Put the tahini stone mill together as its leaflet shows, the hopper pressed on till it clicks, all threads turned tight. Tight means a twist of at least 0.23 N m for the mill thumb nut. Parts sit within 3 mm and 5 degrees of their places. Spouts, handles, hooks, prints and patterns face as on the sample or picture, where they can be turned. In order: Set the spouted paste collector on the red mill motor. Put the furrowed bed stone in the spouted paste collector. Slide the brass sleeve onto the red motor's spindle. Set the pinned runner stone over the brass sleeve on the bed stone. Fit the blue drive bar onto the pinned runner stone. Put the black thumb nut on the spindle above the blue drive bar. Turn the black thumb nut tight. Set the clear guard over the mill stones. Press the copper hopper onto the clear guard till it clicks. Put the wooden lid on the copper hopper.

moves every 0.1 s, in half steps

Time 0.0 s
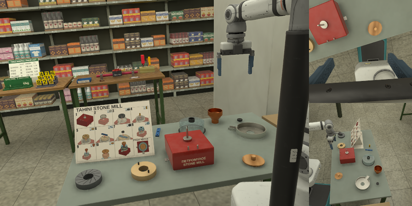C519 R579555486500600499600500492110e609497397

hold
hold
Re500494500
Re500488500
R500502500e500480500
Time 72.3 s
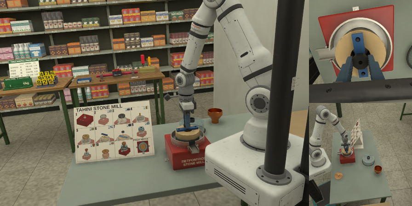C519 R531618506500600500501500600030e560477473

R498506500500614500500
R500504500500612500500
R498504500500612500500
R500504500500614502500
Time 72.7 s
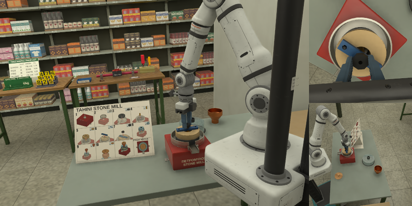C519 R531619506500600500573500569030e560477473

R498504500500614502500
R498504500500614500500
R498504500500614500500
R498504500500614502500
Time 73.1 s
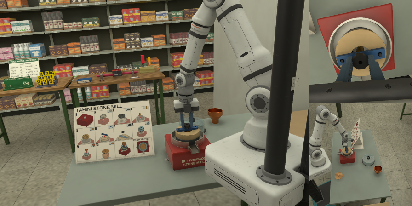C519 R531619506501600500600499494030e560477473

R498502500500614502500
R498502500500614500500
R498502500500612500500
R498502500500612502500
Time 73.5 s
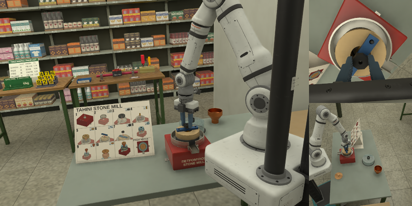C519 R531619506500600499565499424030e560477473

R498502500500614500500
R498502500500614500500
R498502500500614500500
R498500500500614500500
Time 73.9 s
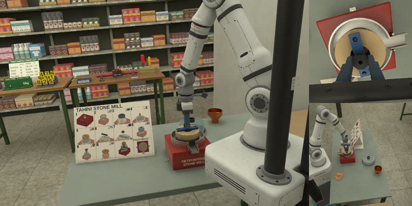C519 R531619506500600499490499401030e560477473

R498500500500606500500
R498500500500568500500
hold
hold
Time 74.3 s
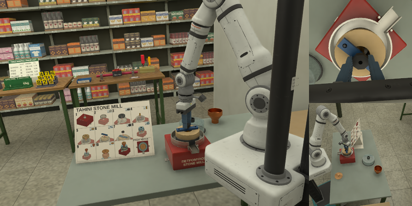C519 R531619506500600499443500418030e560477473

hold
R498500500500500500512
R498500500500494500500
R498500500500456500500
R500500500500416500500
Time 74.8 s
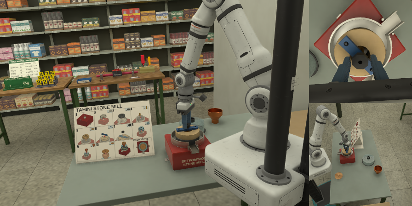C519 R531619506500600499461500408042e560477473

R500500500500396500500
R500500500500392502500
R500500500500392502500
R502500500500392500500
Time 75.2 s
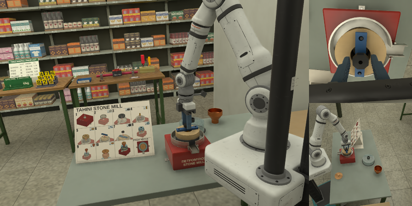C519 R531619506500600499536500407042e560477474

R500500500500390500500
R500500500500390500500
R500500500500392500500
R500498500500392500500
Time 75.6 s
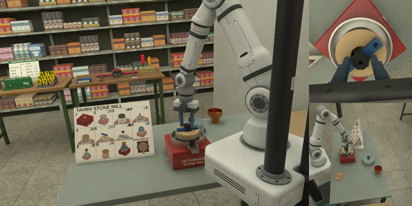C519 R531619506500600499592500460042e560477474

R500498500500392500500
R500500500500392500500
R500500500500392500500
R500500500500390500500
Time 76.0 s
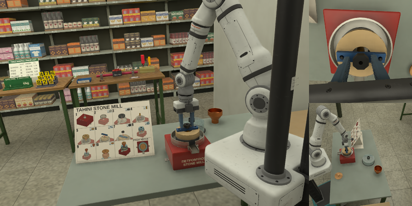C519 R531619506500600499593500536042e560477474

R500500500500390500500
R500500500500392500500
R500500500500392500500
R500500500500392500500
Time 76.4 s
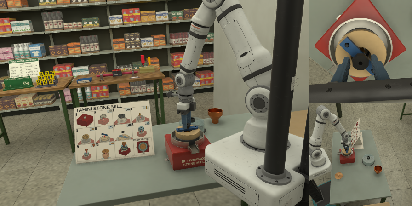C519 R531619506500600499540501592042e560477474

R500500500500392500500
R500500500500392502500
R500500500500392502500
R502498500500392500500
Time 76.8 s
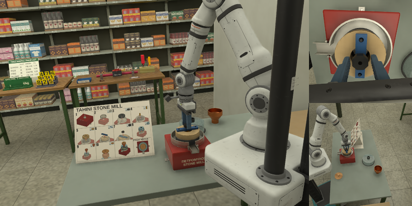C519 R531619506500600499464501593042e560477474

R500498500502390500500
R500500500502390500500
R500500498500392500500
R500500500500392500500
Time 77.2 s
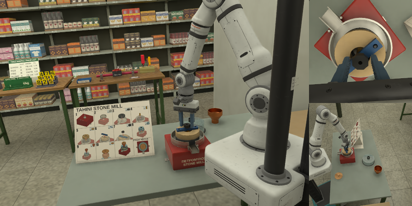C519 R531619506500600499409500540042e560477474

R500500500500392500500
R500500500500398500460
R500500500500434500460
R500500500500474500460
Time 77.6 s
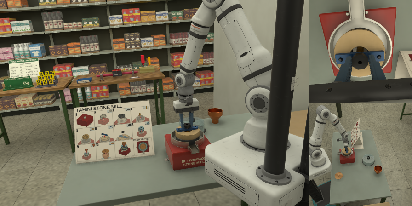C519 R531619506500600499401500483031e560477474

R500500500500496500467
hold
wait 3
R498500500500544500500
R498500500500588500500
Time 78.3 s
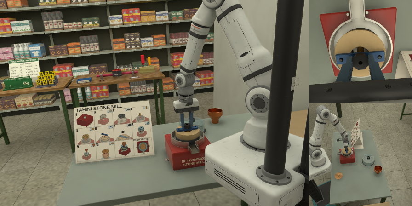C519 R531619506501600499401500485030e560477474

R498500500500608500500
R500498500500610500500
R500498500500612500500
R500498500500612500500
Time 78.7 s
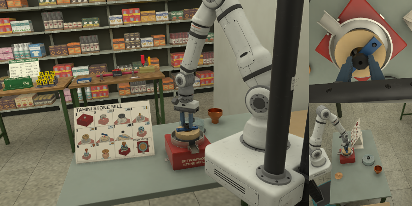C519 R531619506500600499424501565030e560477474

R500498500500610500500
R500498500500608500500
R500498500500608500500
R500498500500608500500
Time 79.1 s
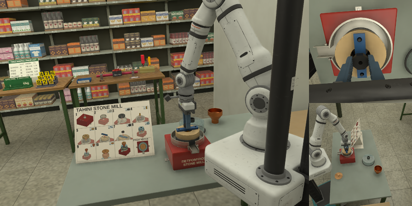C519 R531619506500600499493501600030e560477474

R500498500500608500500
R500498500500608500500
R500498500500610500500
R500498500500610500500
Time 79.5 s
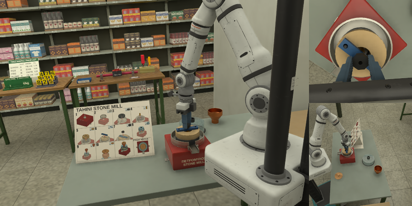C519 R531619506500600500565500576030e560477474

R500498500500608500500
R500498500498608500500
R500498500498610500500
R500498500498610500500
